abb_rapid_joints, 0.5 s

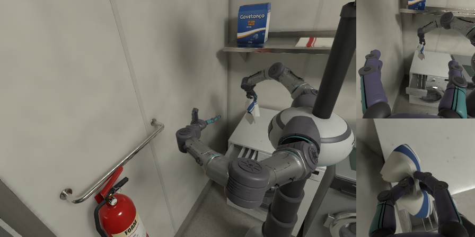R joints 116 51 16 64 -80 -64 -166, 321 -516 1148, -18 -50 -85, -98 19 10, 0, tips 0 -6 95, 8 3 97, -8 7 94. L joints 145 65 36 104 18 -56 -6, 332 147 1412, 12 -99 -7, -99 -12 -3, 83, tips 0 50 96, 8 -49 97, -8 -49 97. Torso joints 578. Camera 38 680 1803, 53 -65 -54, -82 -56 -13
T_ROB_R: MoveAbsJ [116.0,51.4,15.5,63.7,-80.1,-64.1,-165.8], vmax, fine, tool0;
T_ROB_R: g_MoveTo 0.0;
T_ROB_R: Set_thumb [0.0,-6.3,95.1];
T_ROB_R: Set_index [7.6,2.9,97.3];
T_ROB_R: Set_middle [-7.6,7.0,94.5];
T_ROB_L: MoveAbsJ [144.5,65.4,36.4,103.7,18.2,-55.6,-6.4], vmax, fine, tool0;
T_ROB_L: g_MoveTo 83.2;
T_ROB_L: Set_thumb [0.0,50.0,96.0];
T_ROB_L: Set_index [7.6,-49.4,96.7];
T_ROB_L: Set_middle [-7.6,-49.4,96.7];
Set_torso [577.6];

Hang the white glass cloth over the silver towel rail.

T_ROB_R: MoveAbsJ [115.1,51.1,15.4,63.3,-79.6,-63.3,-165.7], vmax, fine, tool0;
T_ROB_R: Set_thumb [0.0,22.5,68.3];
T_ROB_R: Set_index [7.6,-25.5,75.2];
T_ROB_R: Set_middle [-7.6,-14.3,81.0];
T_ROB_L: MoveAbsJ [144.0,65.7,36.3,104.0,18.1,-55.4,-7.0], vmax, fine, tool0;
Set_torso [625.8];
